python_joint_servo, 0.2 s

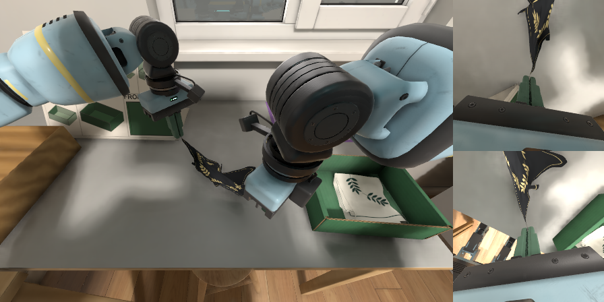R joints 138 29 -87 125 104 -92 51, 386 -80 862, 1 0 -100, 70 -71 0, 2. L joints 134 25 -88 81 96 -97 -78, 594 129 862, 0 0 -100, -71 70 0, 2. Torso joints 252. Base. Head 0 46. Camera 241 -1 1154, 70 0 -72, 0 -100 0
right.servo_j([2.415, 0.506, -1.511, 2.174, 1.809, -1.601, 0.894])
right.gripper.move(0.002)
left.servo_j([2.338, 0.441, -1.529, 1.419, 1.671, -1.687, -1.361])
left.gripper.move(0.002)
torso.move(0.252)
base.move(0.000, 0.000, 0.000)
head.move(-0.001, 0.799)

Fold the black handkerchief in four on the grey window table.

right.servo_j([2.388, 0.473, -1.533, 2.204, 1.767, -1.572, 0.943])
right.gripper.move(0.000)
left.servo_j([2.324, 0.493, -1.558, 1.497, 1.667, -1.649, -1.337])
torso.move(0.251)
